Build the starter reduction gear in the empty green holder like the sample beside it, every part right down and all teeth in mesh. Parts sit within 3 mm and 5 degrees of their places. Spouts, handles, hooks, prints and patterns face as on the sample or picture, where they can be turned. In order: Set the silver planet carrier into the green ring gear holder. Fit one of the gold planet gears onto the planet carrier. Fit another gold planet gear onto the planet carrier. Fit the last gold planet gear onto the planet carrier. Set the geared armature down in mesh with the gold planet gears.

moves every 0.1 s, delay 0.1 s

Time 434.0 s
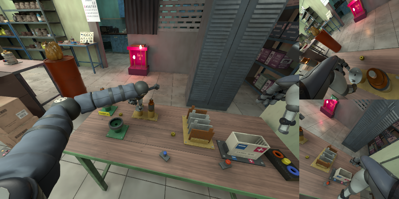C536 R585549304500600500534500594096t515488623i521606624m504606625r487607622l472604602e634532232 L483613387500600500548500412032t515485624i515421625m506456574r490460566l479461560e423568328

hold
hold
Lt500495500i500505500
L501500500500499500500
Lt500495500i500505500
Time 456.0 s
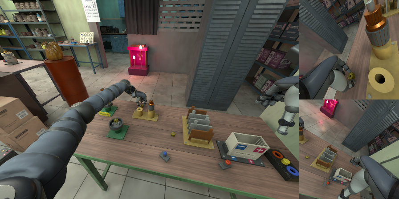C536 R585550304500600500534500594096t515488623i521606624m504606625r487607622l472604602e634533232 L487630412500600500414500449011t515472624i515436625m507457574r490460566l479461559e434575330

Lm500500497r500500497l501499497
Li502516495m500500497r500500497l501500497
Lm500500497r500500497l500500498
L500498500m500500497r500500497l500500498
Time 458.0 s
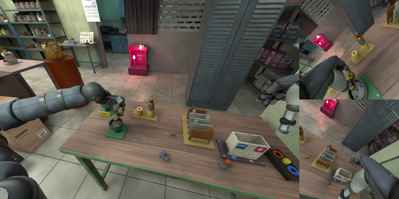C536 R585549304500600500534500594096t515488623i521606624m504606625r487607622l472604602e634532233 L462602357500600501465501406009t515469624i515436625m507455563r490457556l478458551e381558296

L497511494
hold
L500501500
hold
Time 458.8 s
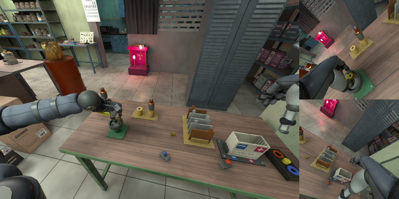C536 R585549304500600500534500594096t515488623i521606624m504606625r487607622l472604602e634532232 L460606352500600500469500405009t515469624i515436625m507455563r490457556l478458551e379558292

L500507499
L500507500
L500507500
L500506500
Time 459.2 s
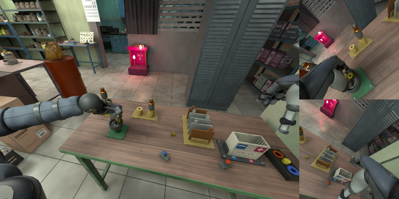C536 R585549304500600500534500594096t515488623i521606624m504606625r487607622l472604602e634532233 L460609352500600500469500405009t515469624i515436625m507455563r490457556l478458551e379558292

L500504500
hold
hold
L500500500
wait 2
Lt500492498i501509498
Lt500501500i500501500
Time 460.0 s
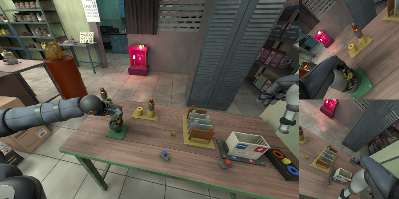C536 R585549304500600500534500594096t515488623i521606624m504606625r487607622l472604602e634532233 L460611352500600500469500405009t515469624i515436625m507455563r490457556l478458551e379559292

Lt500502500i500499500
Lt500503500i500498500
Lt500504500i500497500
Lt500507501i500494500m500501503r500501502l500501501
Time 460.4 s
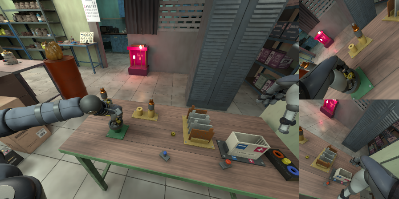C536 R585549304500600500534500594096t515488623i521606624m504606625r487607622l472604602e634532232 L460611352500600500469500405011t515471624i515434625m507455563r490457556l478458551e379559292

Lt500509501i500493500m500501506r500503504l501502505
Lt500508501i500493500r500501505l500501504
Lt499506500i500494500m499500506r500501503l501502504
Lt499504500i500496500m499500505r500500502l501501504
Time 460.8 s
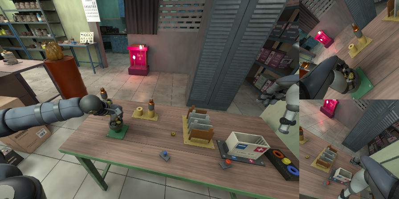C536 R585549304500600500534500594096t515488623i521606624m504606625r487607622l472604602e634532233 L460610352500600500469500405021t516478624i515428625m507456568r490459560l478460554e379559292

L500497500m500501505r500500502l501501504
L500490500t500498500i500501500r500501505
L501482500t501489498i501509499m501500500r500501503l500500501
L504476499t501482496i501515497m500500497r500500498l500499498
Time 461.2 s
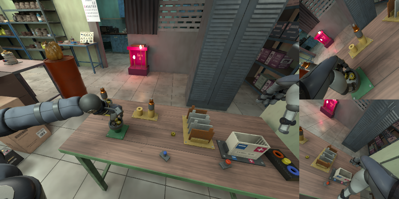C536 R585549304500600500534500594096t515488623i521606624m504606625r487607622l472604602e634532232 L460609352500600500469500405025t515481624i515425625m506457574r490459563l479461559e379558292

L514478498500501501500t500499500i499500500m500500501r500500501l500500501
L530487498500502501500t499507502e516499527
L543497498500503500500i499493502r500500502e526503536
L550503497500504500500r500500501e533508540
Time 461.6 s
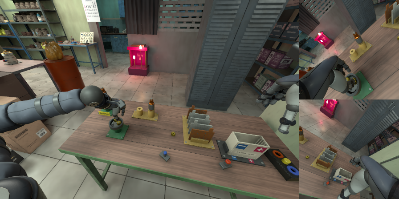C536 R585549304500600500534500594096t515488623i521606624m504606625r487607622l472604602e634532233 L466601352499600500467500405015t515473624i515430625m507457574r490460565l479461559e383558298

L552506496500504500500e538510540
L552507496500504500500e540510537
L551508496500504500500e542510533
L551510496500504500500e545508530
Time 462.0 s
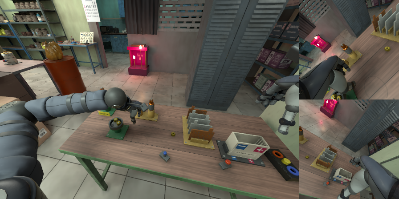C536 R585550304500600500534500594096t515488623i521606624m504606625r487607622l472604602e634533232 L488603350499600500462500408020t515477625i515428626m507457574r490460566l479461560e399562315

L551511496500504499500
L551511497500504499500
L550513496500504500500
L550515496501504500500
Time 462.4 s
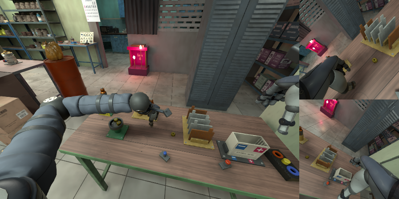C536 R585550304500600500534500594096t515488623i521606624m504606625r487607622l472604602e634533232 L511608349500600499456499410020t515478625i515428626m507457574r490460566l479461560e419566327

L548517497501504500500e544509511
L544520497500503499500e540509507
L533521497500502499500
L517521498
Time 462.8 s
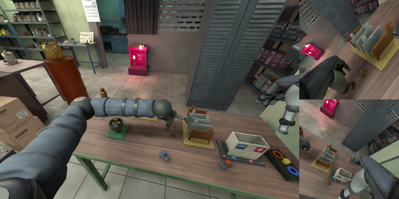C536 R585549304500600500534500594096t515488623i521606624m504606625r487607622l472604602e634532232 L532615347499600500451499413020t515478625i515428626m507457574r490460566l479461560e439571332

L505516500
L500508500
L500502500500501500500
hold
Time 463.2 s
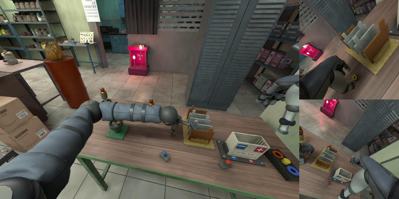C536 R585549304500600500534500594096t515488623i521606624m504606625r487607622l472604602e634532232 L536622347500600500451500413020t515478625i515428626m507457574r490460566l479461560e443575332

hold
hold
hold
L499509500501498500500
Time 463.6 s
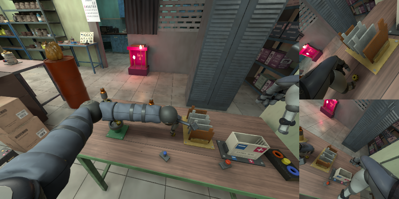C536 R585549304500600500534500594096t515488623i521606624m504606625r487607622l472604602e634532232 L536622347499600500450499413020t515478625i515428626m507457574r490460566l479461560e443574332

L499517500501497500500
L500518500500498499500
L500513500
L499507500500499500500
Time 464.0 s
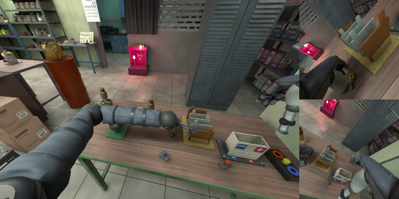C536 R585549304500600500534500594096t515488623i521606624m504606625r487607622l472604602e634532232 L536628347500600500452500412020t515478625i515428626m507457574r490460566l479461560e443578331

hold
hold
L500500500
hold
L500500500
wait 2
L500500500500501500500t500493500i500506500
L501500500
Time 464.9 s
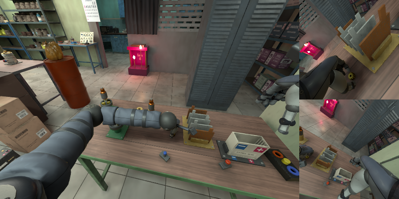C536 R585549304500600500534500594096t515488623i521606624m504606625r487607622l472604602e634532232 L536629347500600500453500412020t515477625i515428626m507457574r490460566l479461560e443579331

Lt500494500i500506500
Lt500495500i500506500
Lt500495500i500506500
Lt501496499i501505499
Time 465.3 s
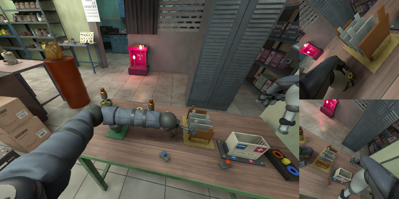C536 R585549304500600500534500594096t515488623i521606624m504606625r487607622l472604602e634532232 L536629347500600500452500412010t515471625i515435626m507457574r490460566l479461560e443579331

Lt501489496i502511496m500500497r500499498l500499498
Lt502482494i503517494r500500497l501500497
Lt502481494i503518494m500500497r500500497l501499497
Lm500500497r500500497l501499497
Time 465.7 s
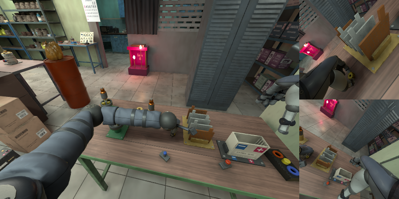C536 R585549304500600500534500594096t515488623i521606624m504606625r487607622l472604602e634532232 L536629347500600500452500412008t515470624i515436625m507457572r490460564l479461558e443579331

Lm500500497r500500497
Li502517494m500500497r500500497l500500498
Lt502482494m500500497r500500497l500500498
hold
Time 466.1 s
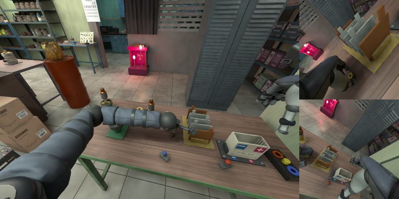C536 R585549304500600500534500594096t515488623i521606624m504606625r487607622l472604602e634532232 L536629347500600500452500412008t515469624i515437625m507457568r490460560l479460555e443579331

L499498500m500500497r500499497l500499498
L495490500500498500500
L489481500500496500500m500500497l500499498
L474475501500491500500m500499498r499499499e482486501
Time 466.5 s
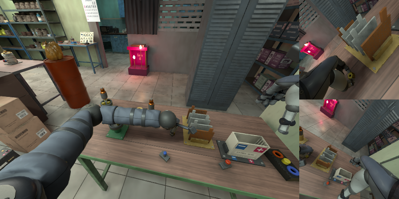C536 R585549304500600500534500594096t515488623i521606624m504606625r487607622l472604602e634532232 L535627347500600500454500411008t515469624i515436625m507456565r491459557l479459552e443578331

L459474502500485500500e472484499
L453477502500482500500e470488496
L453480501500481500500m500499499r500498499e470489495
L455482501499481500500
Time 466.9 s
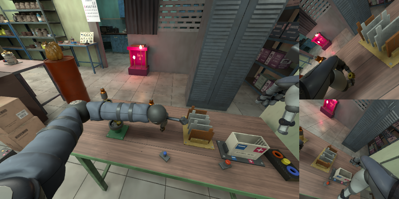C536 R585550304500600500534500594096t515488623i521606624m504606625r487607622l472604602e634533232 L518617348500600501475501403008t515469624i515436625m507456563r490458556l478459551e432573330

L456484502499480501500
L457486502500480501500
L458486502500481500500
L458487502500481500500
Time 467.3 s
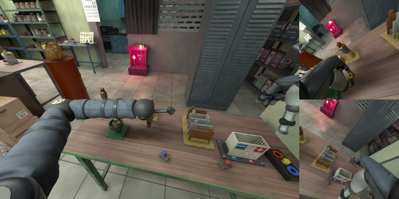C536 R585550304500600500534500594096t515488623i521606624m504606625r487607622l472604602e634533232 L499609348500600501504501400009t515469624i515436625m507455562r490457556l478459551e420569327

L458488502500480501500
L457489501499480501500e478490489
L456489502499481501500e475484487
L454490502500481500500e471483483
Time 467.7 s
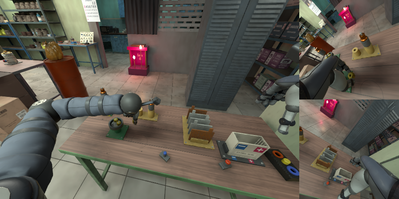C536 R585550304500600500534500594096t515488623i521606624m504606625r487607622l472604602e634533232 L480604349500600500533500406009t515469624i515436625m507455562r490457556l478459551e410566322

L451492502500481500500e469488479
L449496502500482501500e469494476
L451501502500484501500e472495475
L465509501500488500500
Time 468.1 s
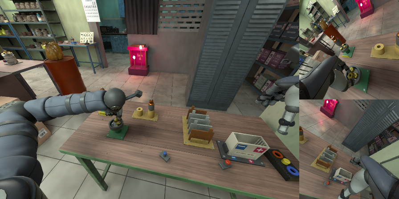C536 R585550304500600500534500594096t515488623i521606624m504606625r487607622l472604602e634533232 L459602350500600500557500418009t515469624i515436625m507455562r490457556l478459551e396561313

L482514501500493500500
L494511501
L499505500500499501500
hold
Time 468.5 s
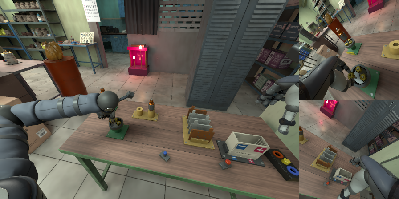C536 R585550304500600500534500594096t515488623i521606624m504606625r487607622l472604602e634533232 L451606350500600500565500424009t515469624i515436625m507455562r490457556l478459551e390561307

hold
hold
L501502500
L501506500500499500500
L501508500
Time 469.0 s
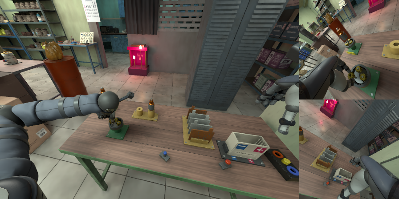C536 R585550304500600500534500594096t515488623i521606624m504606625r487607622l472604602e634533232 L451607350500600500565500424009t515469624i515436625m507455562r490457556l478459551e391561308

L500507500500499500500
L500507500
L500506500
L500504500
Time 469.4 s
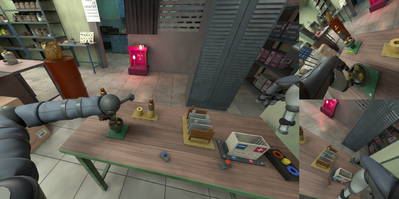C536 R585550304500600500534500594096t515488623i521606624m504606625r487607622l472604602e634533232 L452610350500600500566500425009t515469624i515436625m507455562r490457556l478459551e391563308

hold
hold
hold
Lt500491498i501509498
Lt500501500i500501500
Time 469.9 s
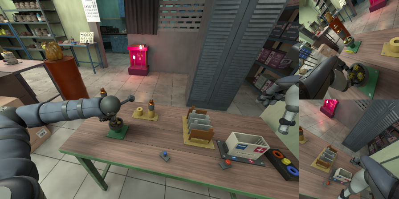C536 R585550304500600500534500594096t515488623i521606624m504606625r487607622l472604602e634533232 L452611350500600500566501425009t515469624i515436625m507455562r490457556l478459551e391563308

Lt500501500i500499500
Lt500502500i500498500
Lt500503500i500497500
Lt500507500i500495500m500501503r500501502l500501502
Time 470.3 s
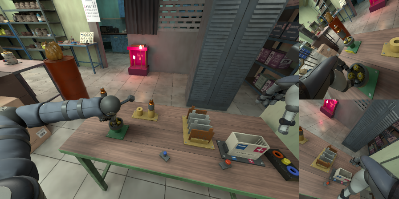C536 R585550304500600500534500594096t515488623i521606624m504606625r487607622l472604602e634533232 L452611350500600500566501425012t515471624i515434626m507455562r490457556l478459551e391563308

Lt500508500m500501506r500504504l500501504
Lt500507500r500501505l500501503
Lt500506500m499500506r500501503l501501505
Lm499500506r500499504
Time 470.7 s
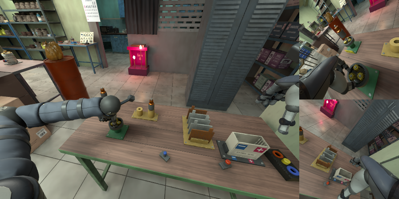C536 R585550304500600500534500594096t515488623i521606624m504606625r487607622l472604602e634533232 L452611350500600500566500425020t515478624i515430626m507456568r490459560l478460555e391563308

L500497500m500500502l501501504
L500490500m500500502r500500503l500500502
L501480501t500498501m500500502
L503473502500501500500r500500502
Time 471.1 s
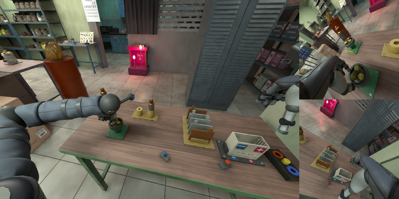C536 R585550304500600500534500594096t515488623i521606624m504606625r487607622l472604602e634533232 L452608350500600500566500425023t515480624i515429626m506456572r490459564l479461559e391562308

L513471508500505500500t500497500r500501501
L526474516499510500500r500501501
L536478522499514500500
L540482525500516500500e526493522
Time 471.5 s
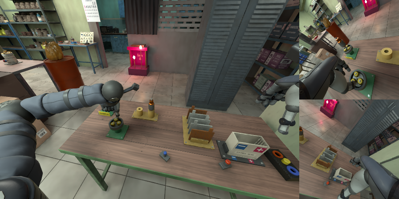C536 R585549304500600500534500594096t515488623i521606624m504606625r487607622l472604602e634533233 L460596355500600499558500418019t515477624i515429626m506456574r490460566l478461559e396560313

L540484526501517500500
L539486525501517499500
L539488524500518499500
L540489525500518500500
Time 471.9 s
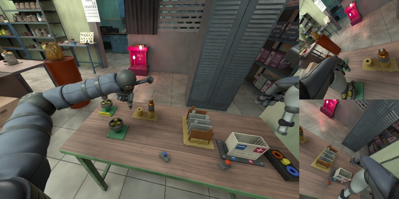C536 R585550304500600500534500594096t515488623i521606624m504606625r487607622l472604602e634533232 L477590366500600499535499406019t515477624i515429626m506456574r490460566l478461559e408558322

L541491526501517500500
Re499500500 L542492527501517499500e529494513
L541495526501516499500
L538500524501514500500
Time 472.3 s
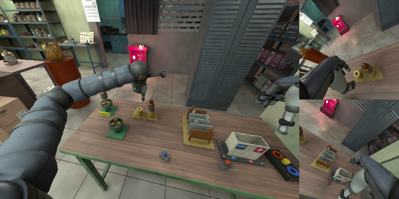C536 R585550304500600500534500594096t515488623i521606624m504606625r487607622l472604602e634532232 L495586378500600499510499400019t515477624i515429626m506456574r490460566l478461559e420556328

L528508518501510500500
L514516510501505499500
L504515503
L500508500
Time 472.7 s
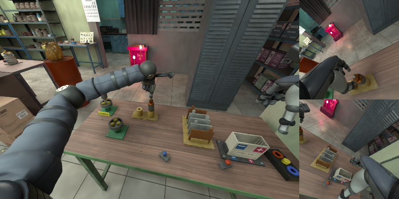C536 R585550304500600500534500594096t515488623i521606624m504606625r487607622l472604602e634532232 L505590384500600500497500400019t515477624i515429626m506456574r490460566l478461559e429557331

L499502500500500500500
hold
hold
hold
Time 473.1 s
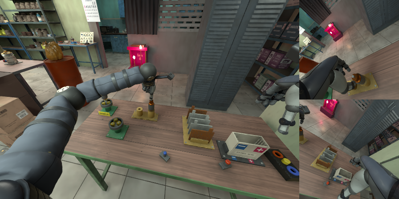C536 R585550304500600500534500594096t515488623i521606624m504606625r487607622l472604602e634532232 L505591384500600500497500400019t515477624i515429626m506456574r490460566l478461559e429558331

hold
Lt500501500i500498500m500500501
Lt500509501i501490501m499499510
Lt500521502i502479501m498487534
Lt500529499i505473499m499458547
Lt500526497i507478497m500446537
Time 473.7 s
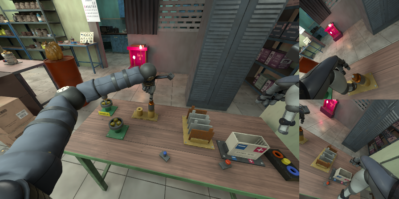C536 R585550304500600500534500594096t515488623i521606624m504606625r487607622l472604602e634532232 L505591384500600500497500400035t515487626i516417627m505455589r490460566l478461559e429558331

Li506487497m502453515
Lm502474502
hold
hold
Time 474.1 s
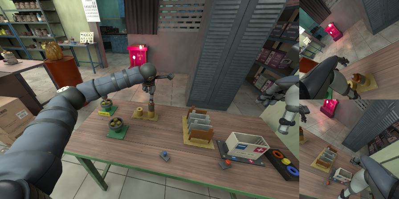C536 R585550304500600500534500594096t515488623i521606624m504606625r487607622l472604602e634532232 L505591384500600500497500400096t515512623i523395624m506397626r490460566l478461559e429558331

hold
L500512500t500492502i500513502m500508500
L500524500t500488502i500517502m500512500
L500532500t500485501i500515501m500511500
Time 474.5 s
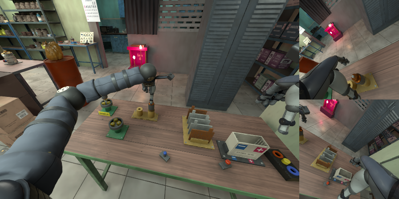C536 R585550304500600500534500594096t515488623i521606624m504606625r487607622l472604602e634532232 L505593384500600500498500400096t515511623i523398625m507395626r490460566l478461559e429559331

L500531500t500489500i500511500m500511500e496510498
L500524500t500491500i500509500m500512500
L500515500t500490500i500504500m500512500
L500508499t500496500i500503500m500505500
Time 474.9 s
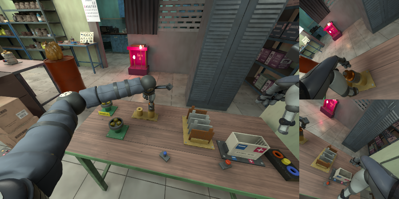C536 R585550304500600500534500594096t515488623i521606624m504606625r487607622l472604602e634532232 L505605384500600500497500400065t515495625i523417626m506412626r490460566l478461559e428563331

Lt500498500m500504500
Lt500497500
hold
Lt500499500i500502500m500502500
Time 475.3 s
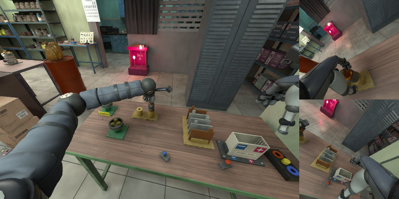C536 R585550304500600500534500594096t515488623i521606624m504606625r487607622l472604602e634532232 L505607384500600500498500400054t515488625i523420626m506419626r490460566l478461559e428565331

Lt500494499i500504499m500504499r500500499l500500499
Lt500499500i501500500m500500499r500500501l501500500
Lm500499500r500500501
Lt500497500i500504500m500504500
L500500501t500495500
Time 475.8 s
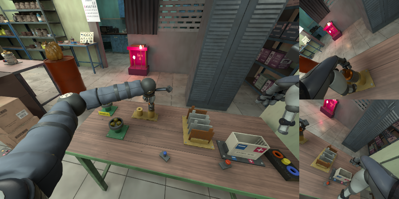C536 R585550304500600500534500594096t515488623i521606624m504606625r487607622l472604602e634532232 L505607384500600500498500400050t515486625i524421626m506421625r490460566l479461559e428564331

L501500501i500506500m500505500
Lt500495500i500505500m500505500
Lt500496500i500505500m500505500
Lt500495500i500505500m500505500
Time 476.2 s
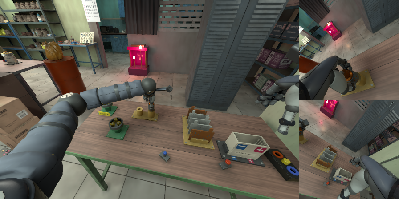C536 R585550304500600500534500594096t515488623i521606624m504606625r487607622l472604602e634532232 L505607384500600500497500400036t515480625i524429625m506428625r490460566l479461559e429565331

Lt500500499i500502500m500500501
Lt501484496i499507498m500507498r500500498l500500499
Lt503468489i498515495m499514494r500500497l500500497
Lt505458482i497521493m499520491r500500497
Lt505459483r500500497l500500497
Li497521493m500520492r500500497
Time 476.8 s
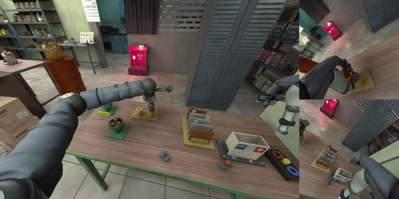C536 R585550304500600500534500594096t515488623i521606624m504606625r487607622l472604602e634532232 L505607384500600500497500400030t515476624i524431625m506431625r490460564l479460557e429565331

Lr500500497l500499498
Lr500500497l501499498
hold
Lr500499497l500499498
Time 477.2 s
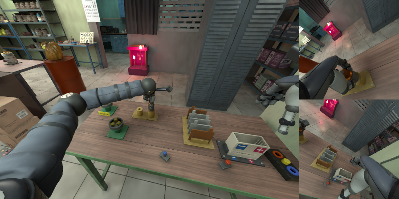C536 R585550304500600500534500594096t515488623i521606624m504606625r487607622l472604602e634532232 L505607384500600500498500400030t515476624i523431625m507430625r491460560l479460554e429565331

hold
hold
Lr499499499l500499499
hold
hold
Lr500499499l500500499
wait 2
L500497500
